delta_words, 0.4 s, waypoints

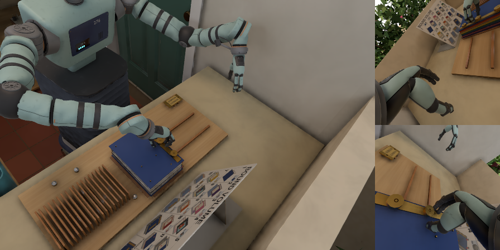R -16 758 506, 0 100 0, 96 0 29, 28, tips 13 19 105, 20 59 105, 5 59 105. L 255 691 773, 0 100 0, -19 0 98, 60, tips 13 -3 104, 18 -76 105, 4 -76 105. Base. Camera 858, 8 78 62, 99 -10 0

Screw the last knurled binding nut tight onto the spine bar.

R left 1 down 1 away 15 ccw 12 open 1t500500500i500500500m500500500 L away 1 tipaway 0 close 1t500499500i500500500m500500500 B500500500
